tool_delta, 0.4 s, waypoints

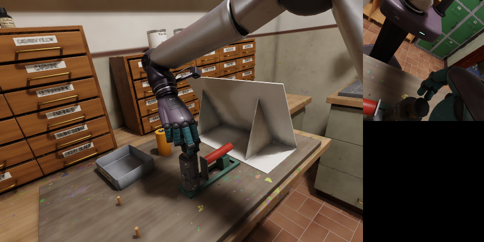R -15 242 406, 0 100 0, 38 0 -92, 39, tips 15 19 124, 24 74 125, 7 74 125, -10 41 63, -22 40 57. Base. Camera 1266, -4 38 92, 99 11 0

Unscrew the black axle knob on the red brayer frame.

R501500499500500597499t500501500i500500500m500500500r500500503l500500501 B500500500
